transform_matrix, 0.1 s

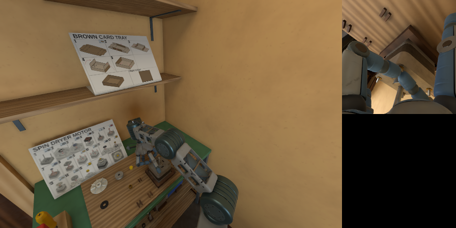R 514 62 101, -39 -14 -91, 32 -95 1, 2, tips 0 -9 127, 106 0 152, 0 11 128, -105 0 152. Base. Camera 24 129 729, 80 -33 -50, -38 -92 0
matrix: 0.867 0.315 -0.385 0.514 0.283 -0.949 -0.140 0.062 -0.410 0.012 -0.912 0.101; gripper: 0.002; thumb: 0.000 -0.009 0.127; index: 0.106 0.000 0.152; middle: 0.000 0.011 0.128; ring: -0.105 0.000 0.152
base: 0.000 0.000 0.000

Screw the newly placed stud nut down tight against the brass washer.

matrix: 0.907 -0.115 -0.404 0.512 -0.107 -0.993 0.042 0.063 -0.406 0.005 -0.914 0.099; gripper: 0.000; thumb: 0.000 -0.005 0.122; index: 0.109 0.000 0.150; middle: 0.000 0.001 0.118; ring: -0.100 0.000 0.155
